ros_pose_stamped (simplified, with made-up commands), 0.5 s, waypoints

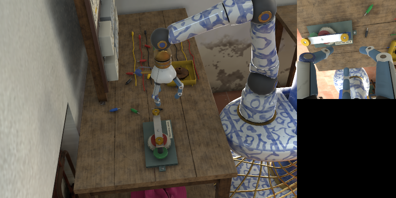R 444 -13 184, 1 0 -100, -68 -73 0, 75, tips 0 -46 147, 39 23 147, -39 23 147. Base. Camera 605 931 1037, -8 -74 -67, -98 18 -8
pose: {position: {x: 0.4444, y: -0.0127, z: 0.1836}, orientation: {x: 0.931, y: -0.366, z: 0.006, w: 0.000}}
gripper: {position: 0.0749}
thumb: {thumb_x: 0.0000, thumb_y: -0.0455, thumb_z: 0.1468}
index: {index_x: 0.0394, index_y: 0.0227, index_z: 0.1467}
middle: {middle_x: -0.0394, middle_y: 0.0225, middle_z: 0.1467}
base: {forward: 0.0000, left: 0.0000, turn_left: 0.000}

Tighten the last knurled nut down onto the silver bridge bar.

pose: {position: {x: 0.4013, y: -0.0113, z: 0.2096}, orientation: {x: 0.931, y: -0.366, z: 0.000, w: 0.002}}
gripper: {position: 0.0756}
thumb: {thumb_x: 0.0000, thumb_y: -0.0458, thumb_z: 0.1468}
index: {index_x: 0.0397, index_y: 0.0230, index_z: 0.1467}
middle: {middle_x: -0.0398, middle_y: 0.0226, middle_z: 0.1468}
base: {forward: -0.0001, left: 0.0001, turn_left: 0.000}
